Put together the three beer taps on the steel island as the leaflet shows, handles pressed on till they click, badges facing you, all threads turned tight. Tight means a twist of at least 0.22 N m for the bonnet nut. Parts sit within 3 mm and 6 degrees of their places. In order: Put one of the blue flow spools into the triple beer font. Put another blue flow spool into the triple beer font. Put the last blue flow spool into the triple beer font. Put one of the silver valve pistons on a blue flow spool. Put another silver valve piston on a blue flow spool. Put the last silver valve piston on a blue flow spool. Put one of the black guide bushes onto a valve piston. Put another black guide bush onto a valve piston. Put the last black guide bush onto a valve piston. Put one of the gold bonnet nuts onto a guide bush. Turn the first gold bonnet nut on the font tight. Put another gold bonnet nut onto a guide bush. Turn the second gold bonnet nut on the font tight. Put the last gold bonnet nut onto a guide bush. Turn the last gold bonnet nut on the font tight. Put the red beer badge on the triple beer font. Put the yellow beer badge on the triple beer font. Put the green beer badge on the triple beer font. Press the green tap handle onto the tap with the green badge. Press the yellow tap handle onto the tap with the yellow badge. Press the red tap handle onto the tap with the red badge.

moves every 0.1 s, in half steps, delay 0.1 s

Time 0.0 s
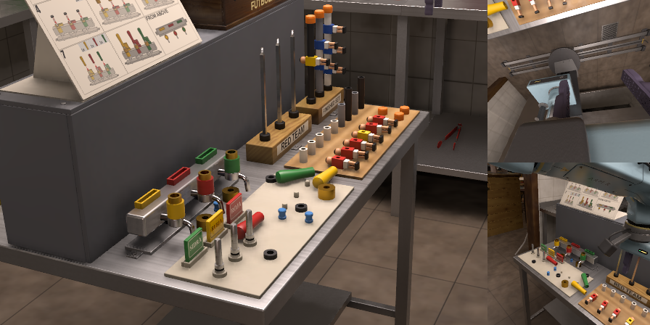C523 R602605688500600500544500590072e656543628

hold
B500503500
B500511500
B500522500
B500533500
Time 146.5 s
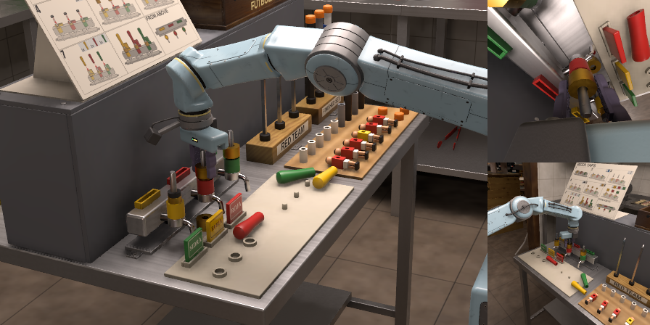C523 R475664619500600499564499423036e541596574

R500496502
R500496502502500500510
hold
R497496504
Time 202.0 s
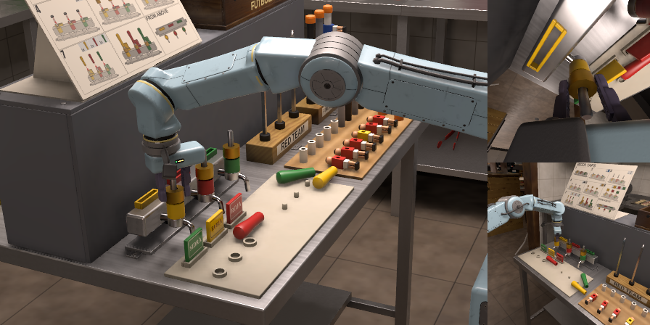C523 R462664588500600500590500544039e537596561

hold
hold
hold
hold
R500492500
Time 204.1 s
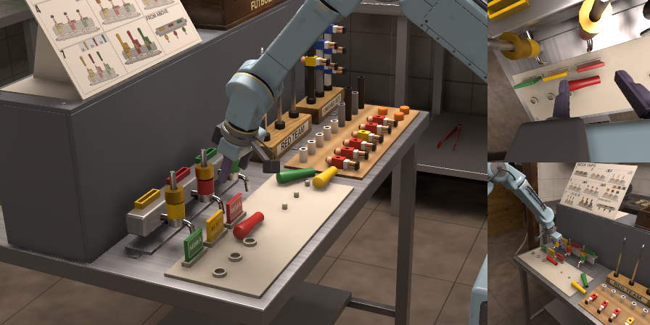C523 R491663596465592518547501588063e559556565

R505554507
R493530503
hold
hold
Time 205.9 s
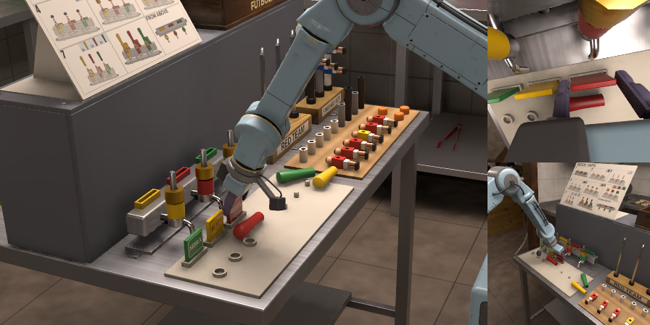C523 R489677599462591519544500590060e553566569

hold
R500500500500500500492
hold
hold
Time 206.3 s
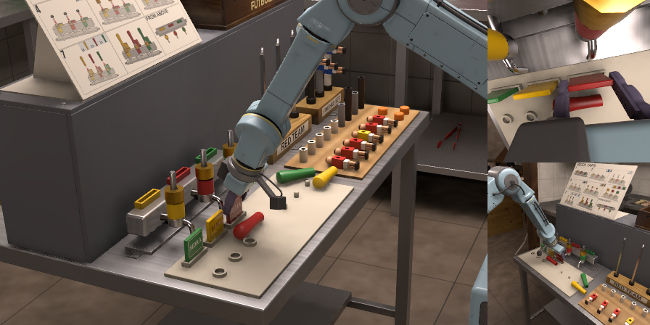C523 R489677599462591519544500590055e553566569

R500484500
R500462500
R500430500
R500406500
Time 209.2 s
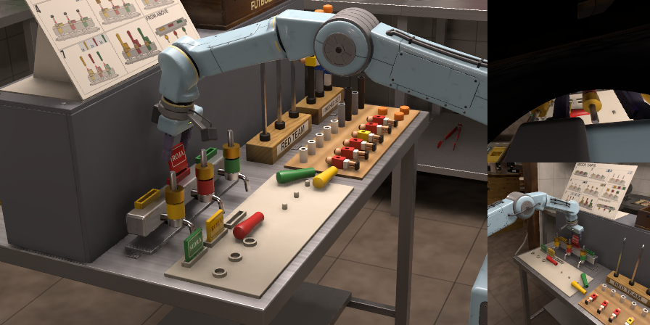C523 R460656617476597507545505589055e545590579

R495508505
R497508508
R497508508
hold
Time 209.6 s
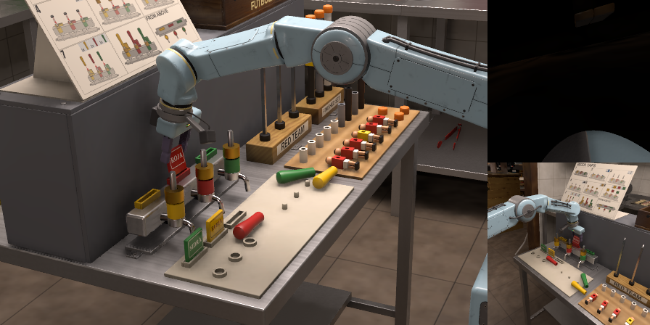C523 R459657618476597507545505589055e544594580

hold
R500502500505500505500
R502504498508500510500
R503506496510500512500
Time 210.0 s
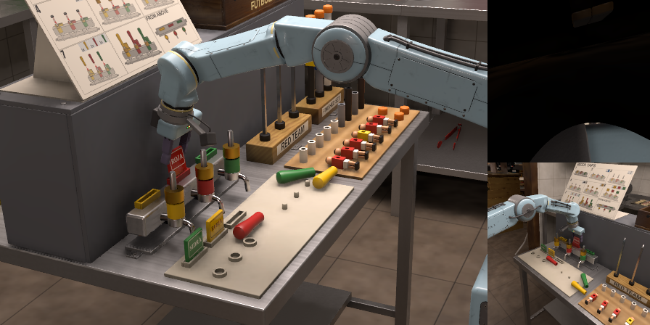C523 R460658618473596510545503589055e545590579

R503508496510500512500
R503506496510500510500
R503508496509500508500
R503508496507500507500
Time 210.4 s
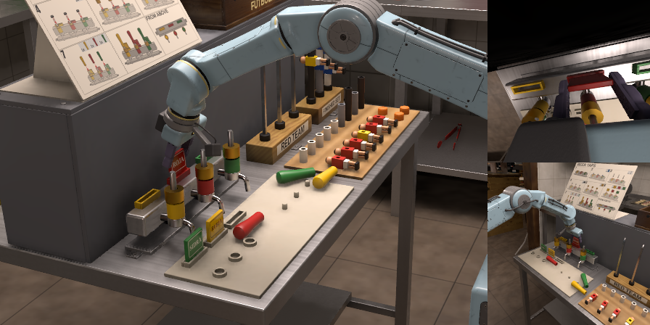C523 R460660617466593517545500589055e547583577

R502506498
hold
hold
hold
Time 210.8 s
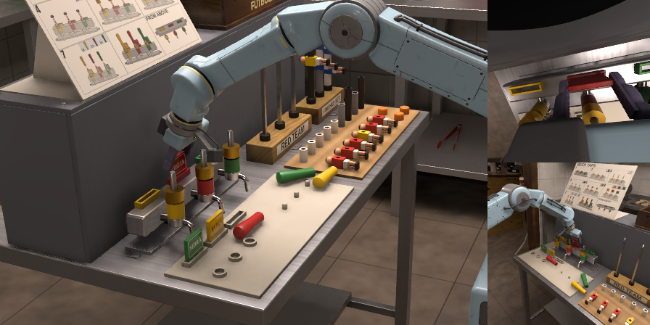C523 R460661617464592518545500589055e547582576

R500500500500500500510
R500500500500500500508
hold
hold
R500498500
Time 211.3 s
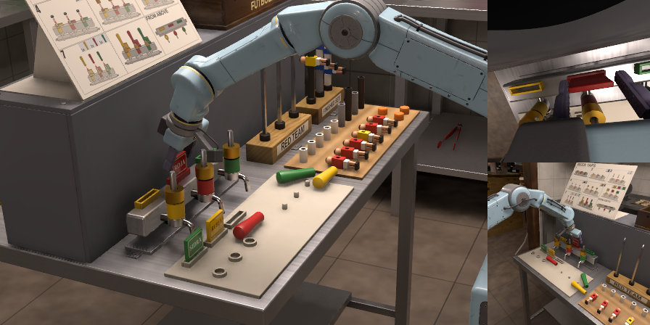C523 R460661617464591518545500589063e547582576

R498482500
R499462496
R504432490
R513418482
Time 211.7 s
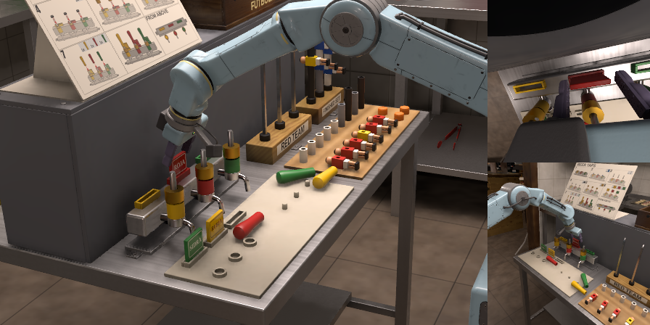C523 R460655616464592518545500589063e549577575

R532444455
R549480429
R557506417502500500500
R560518413502500502500
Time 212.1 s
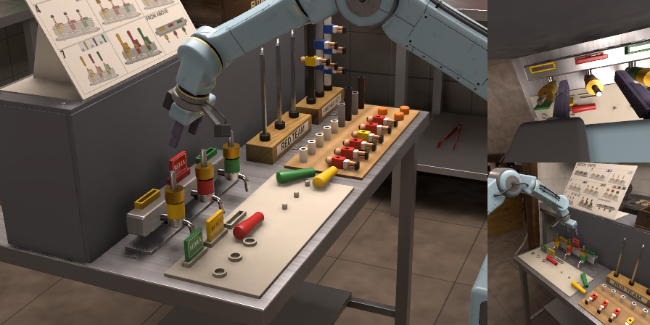C523 R468645605464591518545500589063e555561566

R560526411
R560528413
R558538415
R552550426500500500500
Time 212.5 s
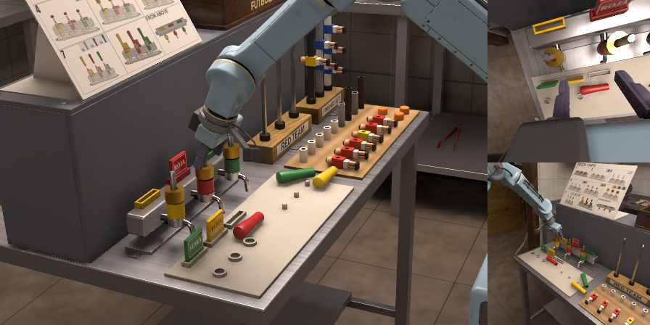C523 R481651586463591519545500589063e560552553

R523568459
R495580493
R480572509
R482548509
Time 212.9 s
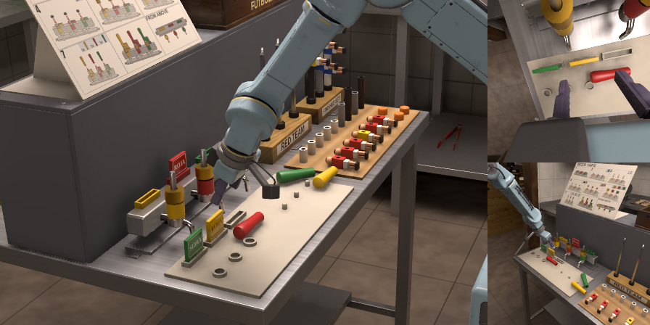C523 R485666579463591519545500589063e553559551

R491522505
hold
hold
hold
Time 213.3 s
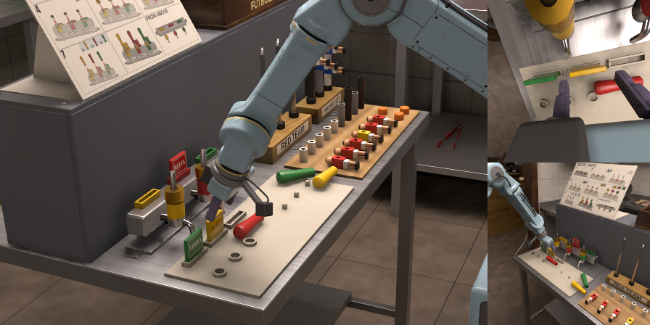C523 R483670580463591519545500589063e551562552

R496508501
R491518503
R489526504
R489524504
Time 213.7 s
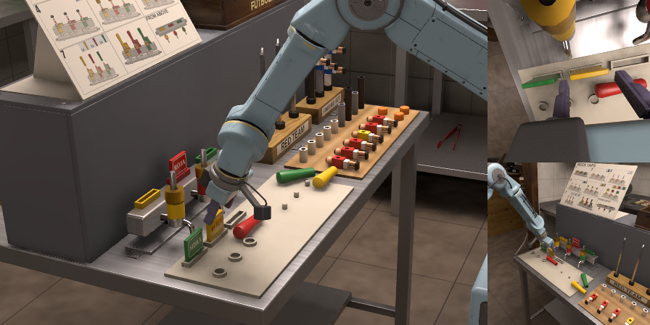C523 R481674580463591519545500589063e549565552

R491520503
R493518503
hold
R498504502
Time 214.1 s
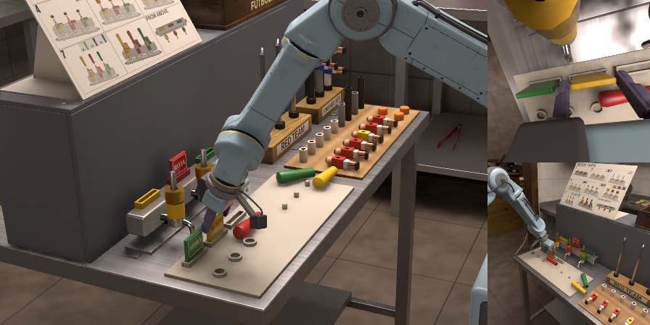C523 R480678581463591519545500589063e547568553

hold
R500500500500498500500
hold
hold
R502500502500500500488
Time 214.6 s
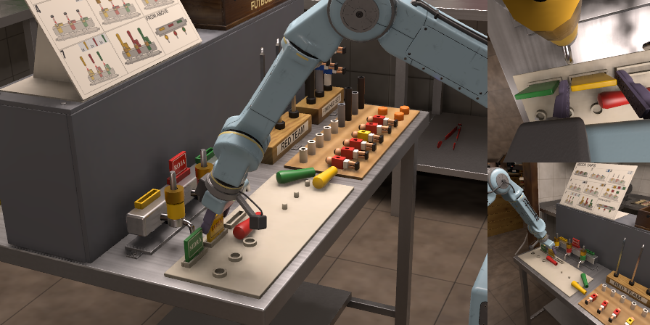C523 R480677581462591519544500590063e547568553

R501500504
R501500504
hold
R500500500500500500492
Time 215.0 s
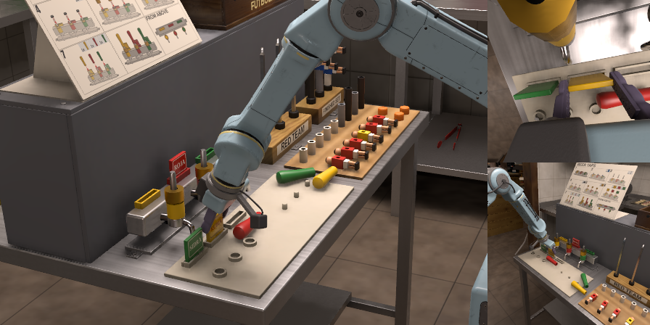C523 R480677581462591519544500590055e548568554

hold
R500500500
hold
R500498500
R500482500
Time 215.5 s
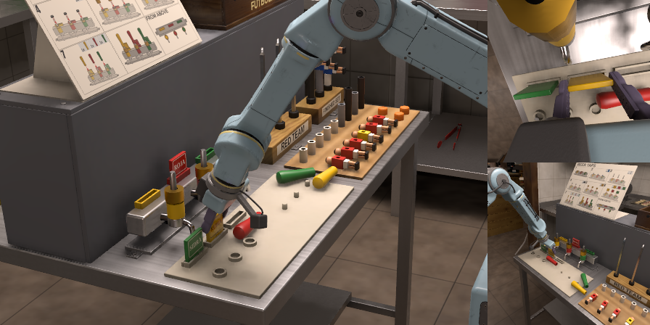C523 R480677581462591519544500590055e548568554

R500462500
R502430500
R500406502
R495390503
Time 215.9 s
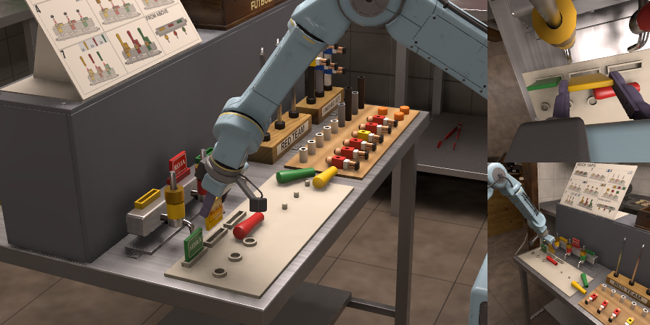C523 R480664581462591519544500590055e553559553

R485390504498500500500
R464400510495502495500
R444416517493500493500
R432444519493500493500
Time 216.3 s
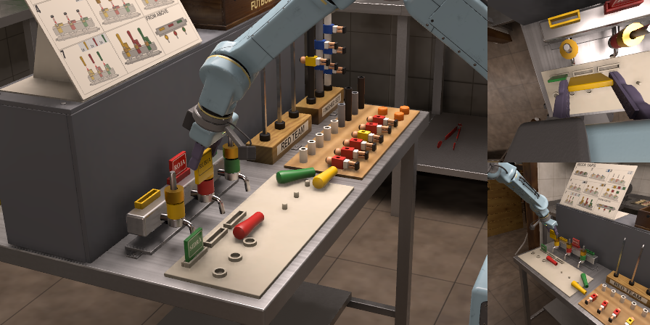C523 R473642584465592516545501590055e558554555

R429464520493500493500
R432482519493500493500
R440496516493500495500
R449508515495500495500
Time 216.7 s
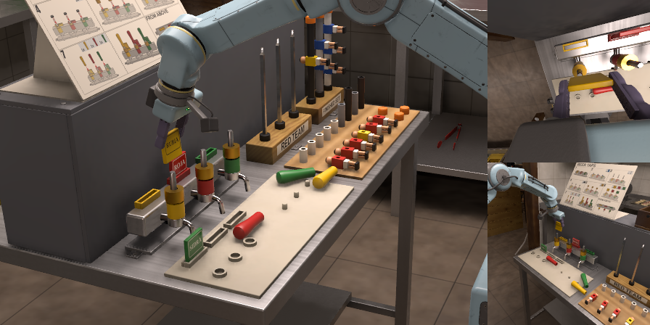C523 R459637588470595511545503589055e549567560

R451514514495500495500
R456526511495500495500
R464552510496500497500
R474568508498500498500
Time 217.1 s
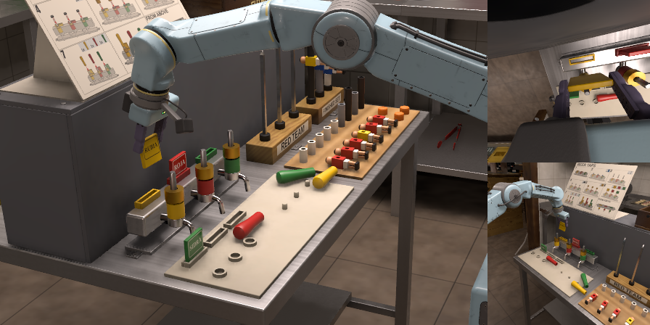C523 R449643591474596508545505589055e541586563

R485560504
R496538501
R500516500500500502500
hold
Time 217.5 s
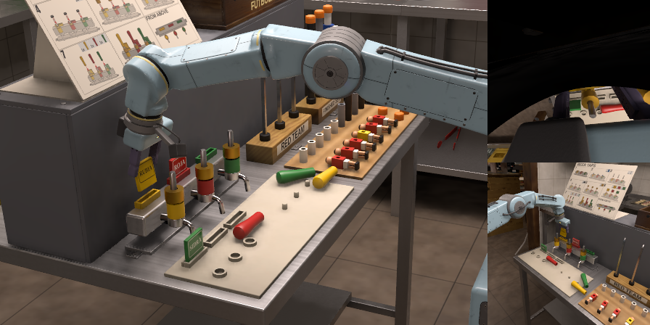C523 R448653591474596507545505589055e538594564

hold
hold
R500502500
R500506498500500498500
R501510496499500496500
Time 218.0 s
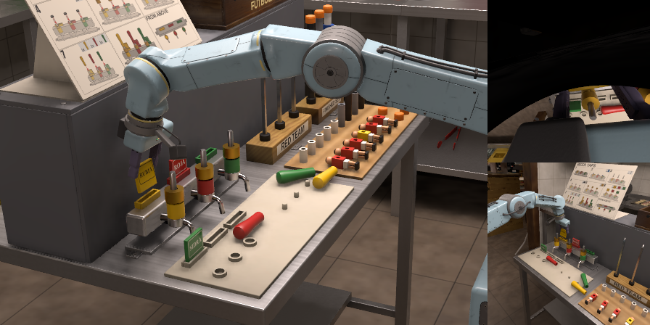C523 R448653591475596507545505589055e538594564

R501510496
R500510500
R499508504
R497510506
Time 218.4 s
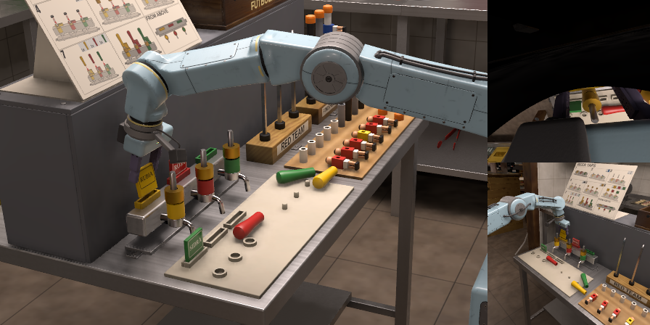C523 R448655591476597507545505589055e538597565

R497508508
R497508508
R495508507
hold
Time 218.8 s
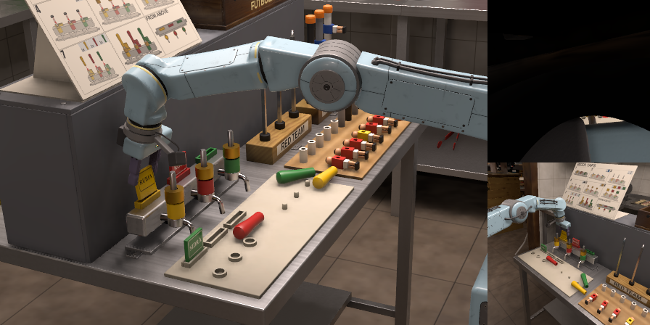C523 R447657592476597507545505589055e537601566

hold
R500500500503500505500
R502504498509500508500
R504506499512500510500
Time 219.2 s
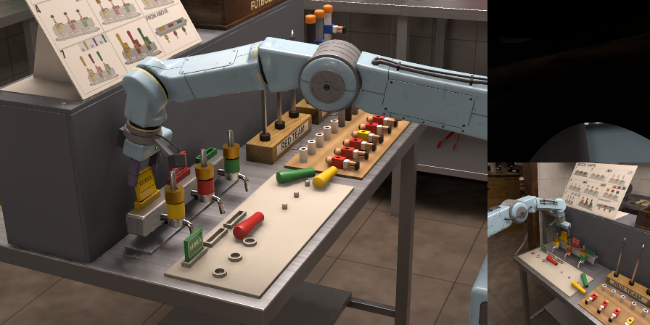C523 R447658592473596510545504589055e538596564

R505508497510500510500
R503506496510500510500
R503508496508500510500
R503508496507500507500
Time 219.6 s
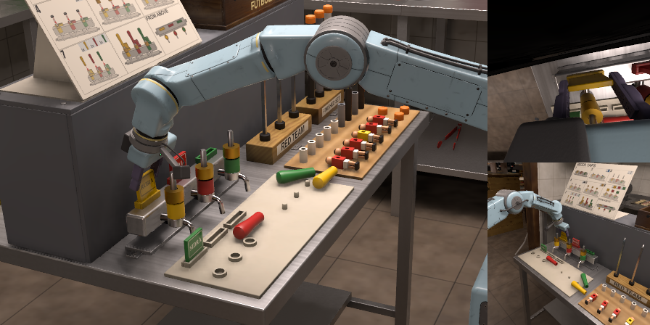C523 R448660591466592517545500589055e540587561

R502508498
R500504500502500502500
R500500500
hold
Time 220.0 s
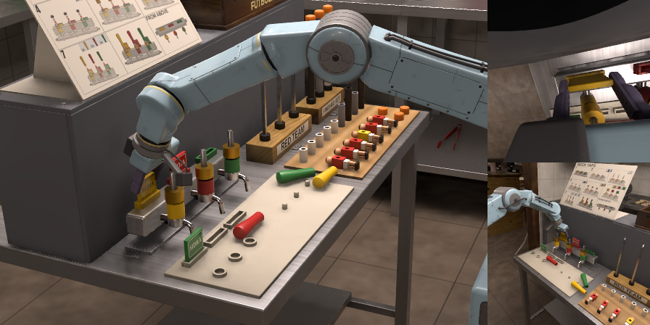C523 R448661591464591518545500589055e540586560

hold
R500500500500500500510
R500500500500500500508
hold
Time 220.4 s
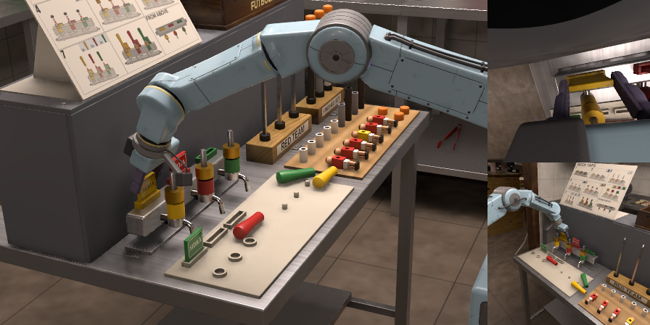C523 R448661591464591518545500589064e540586560

hold
R500492500
R498478498
R503456492
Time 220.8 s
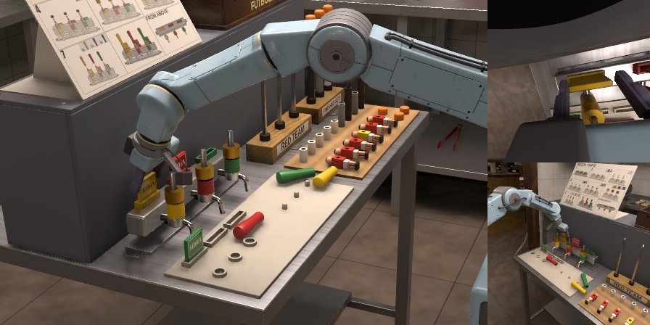C523 R448658591464591518545500589063e540585560

R513434484
R532438467
R552466448
R564490434
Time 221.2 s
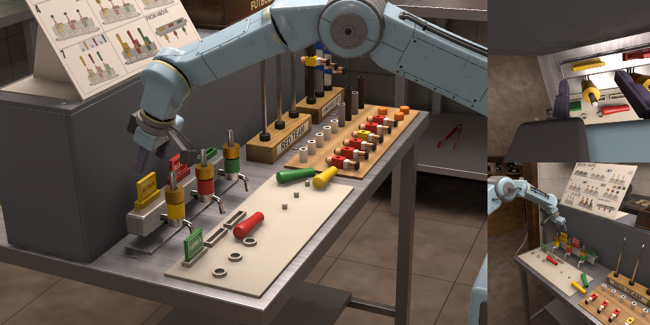C523 R454647584464591518545500589063e546571555

R572500427500500502500
R574504426
R574510428
R564526434500500500500
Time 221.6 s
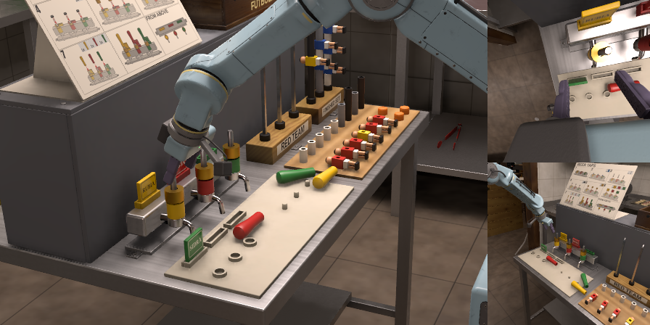C523 R470648568462591518545500589063e555556543

R552552446
R530572467
R504582490
R485574505
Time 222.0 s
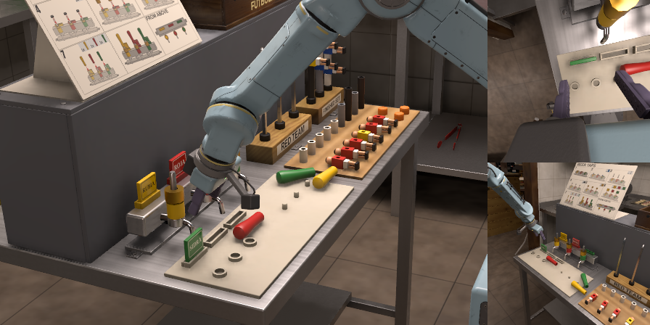C523 R477662560462591519545500589063e553558537

R482558509
R487534506
R493514503502500500500
R498504502
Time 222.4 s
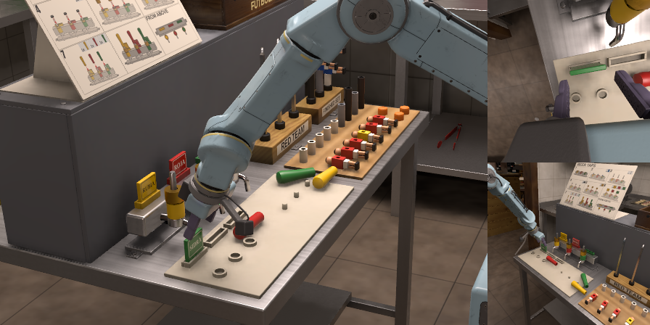C523 R474670562463591519545500589063e548565538

hold
hold
R496508501
R491518503
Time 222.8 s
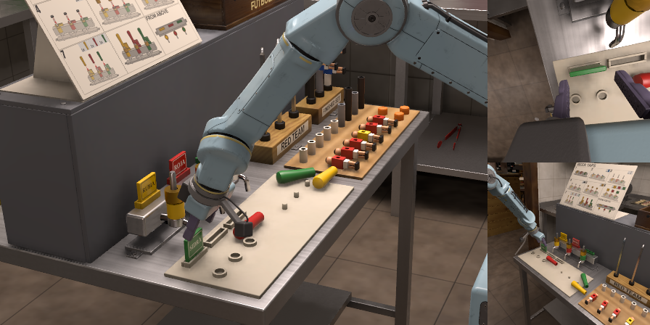C523 R474671562462591519545500589063e547566538

R489526504
R489526504
R491522505
R493518505
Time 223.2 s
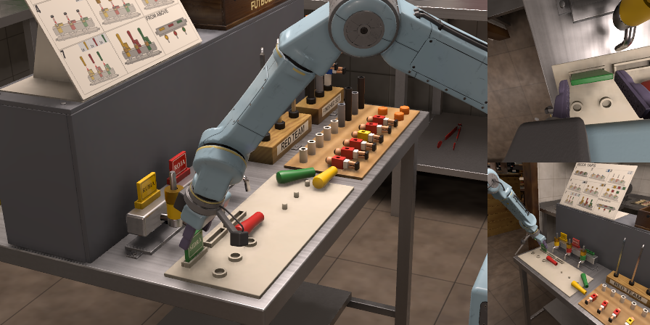C523 R471676563463591519545500589063e545571539

hold
hold
hold
R500500500500498500500
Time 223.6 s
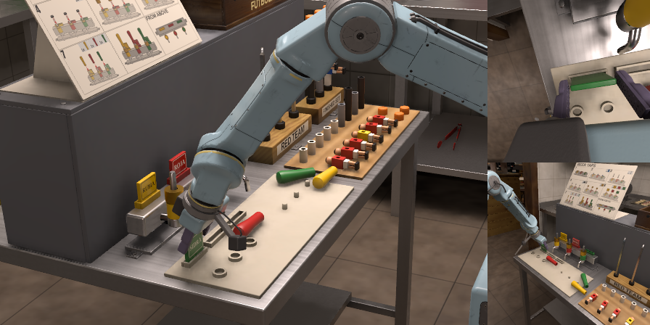C523 R471678563463591519545500589063e544572539

hold
hold
R502500502500500500488
R501500504
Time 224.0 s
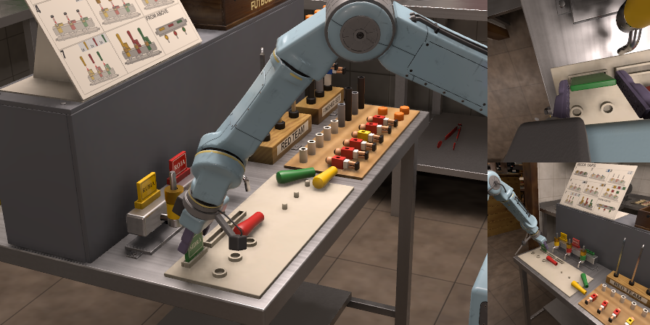C523 R471678563462591519544500590060e544571539

hold
R500500500500500500491
hold
hold
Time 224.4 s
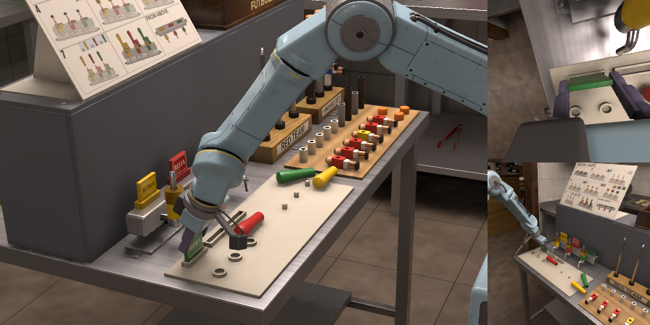C523 R471678564462591519544500590055e544571540

R500484500
R500464500
R500434500
R501412504
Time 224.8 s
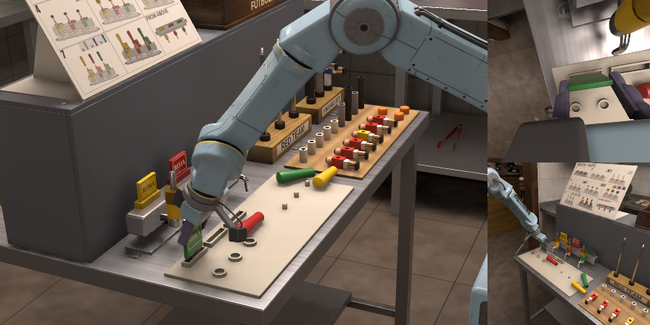C523 R471670564462591519544500590055e547566540

R501402516498500500500
R502408535498500498504
R502424561496500497500
R502438580496500497500
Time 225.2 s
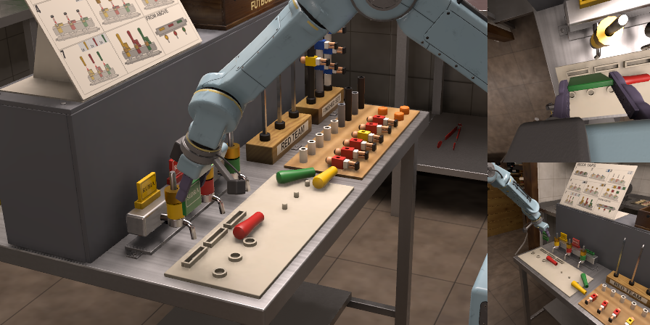C523 R472650571463591518544500590055e555556546

R502450596495500495500
R501462598495500495500
R503470602495500495500
R503474602497500495500
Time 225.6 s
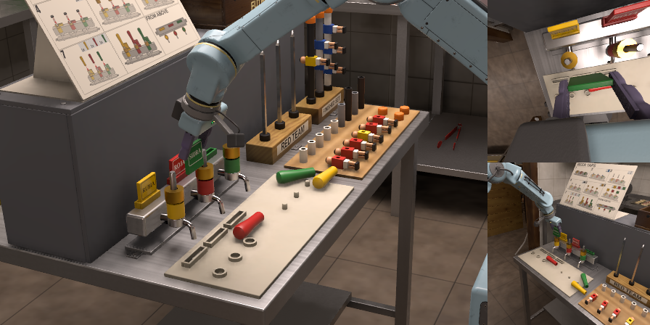C523 R472641592466593514544502590055e558556562

R503472602497502495500
R503474602495502495500
R503474602495500495500
R503476602495500495500
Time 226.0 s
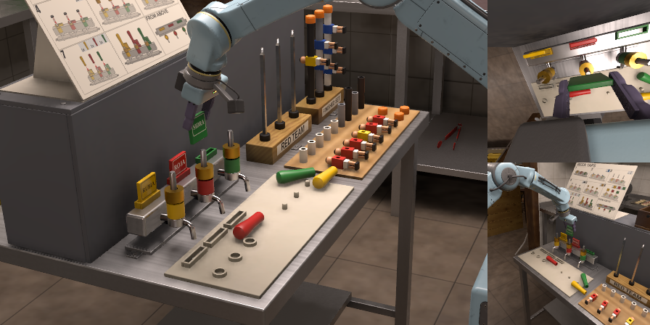C523 R473635614470595511545504589055e558562575

R501484602497500495500
R501500602497500495500
R501528587496500497500
R502550571496500497500
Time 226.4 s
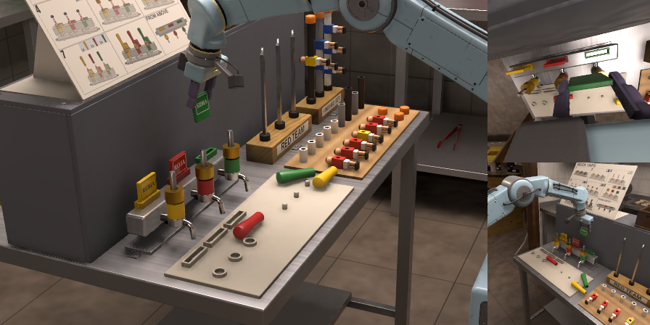C523 R473636636473596508545505589055e556578589

R500568547
R499576526
R500562510
R502542502
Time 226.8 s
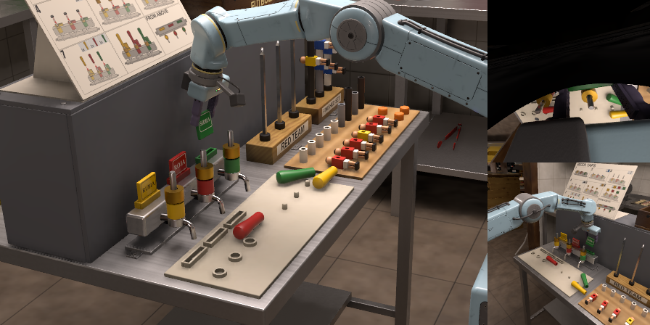C523 R473650643474596507545505589055e554589594

R500522498
hold
hold
hold
R500504498498500498500
